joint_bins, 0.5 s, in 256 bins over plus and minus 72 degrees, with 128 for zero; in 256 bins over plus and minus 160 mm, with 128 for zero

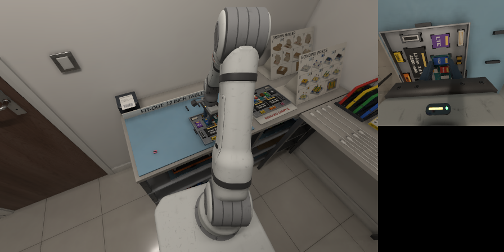R joints 17 31 116 0 32 -115, 509 -140 49, 0 0 -100, 99 13 0, 39. Torso joints 492. Base. Head -17 52. Camera -4 128 697, 59 -18 -78, -29 -96 0

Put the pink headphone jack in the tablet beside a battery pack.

111 120 142 128 122 151 57 128 128 128 128 128 128
